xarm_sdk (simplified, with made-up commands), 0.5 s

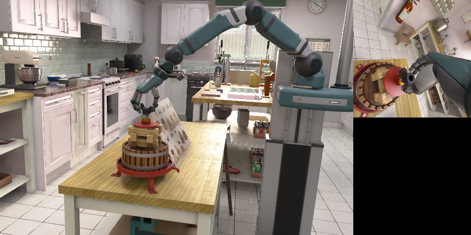R 366 -624 295, -16 -7 -98, 63 -77 -5, 44, tips 15 17 125, 21 76 125, 4 76 125. Base. Camera 1544 -230 531, -95 -22 -21, -23 97 4
arm.set_servo_cartesian([366.3, -623.9, 294.7, -177.1, 9.7, 39.7])
arm.set_gripper_position(387)
arm.move_thumb(15.5, 17.2, 124.6)
arm.move_index(21.1, 75.8, 125.2)
arm.move_middle(3.9, 75.9, 125.0)
base.move(0.0, 0.0, 0.0)

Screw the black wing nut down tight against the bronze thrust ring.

arm.set_servo_cartesian([365.8, -627.9, 321.1, -178.4, 9.1, 38.0])
arm.set_gripper_position(386)
arm.move_thumb(15.4, 17.3, 124.6)
arm.move_index(21.6, 75.4, 125.2)
arm.move_middle(4.0, 76.5, 124.9)
